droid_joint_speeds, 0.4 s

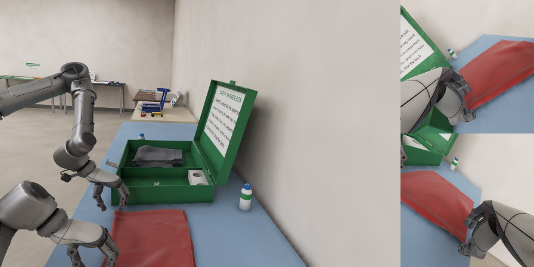R joints 63 57 -82 144 25 -97 107, 519 -147 59, 11 -1 -99, 99 -10 11, 44, tips 14 21 134, 25 81 135, 6 81 135, -11 82 132. L joints 108 50 -111 124 -135 60 -69, 554 106 61, 11 -2 -99, -99 10 -11, 41, tips 14 -22 134, 25 -80 135, 7 -79 135, -11 -80 131. Torso joints 625. Base. Camera 584 -687 557, 32 91 -26, 95 -31 8

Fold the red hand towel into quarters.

[0.14, 0.13, 0.27, -0.05, 0.45, 0.20, -0.29, 0.52, 0.001, -0.003, 0.000, 0.000, 0.003, 0.000, 0.000, 0.003, 0.000, 0.000, 0.003, 0.000, 0.19, 0.05, 0.01, -0.16, 0.49, -0.08, -0.26, 0.53, -0.003, 0.008, 0.000, 0.000, -0.007, 0.000, 0.000, -0.006, 0.000, 0.000, -0.008, 0.000, 0.001, 0.000, 0.000, 0.000]
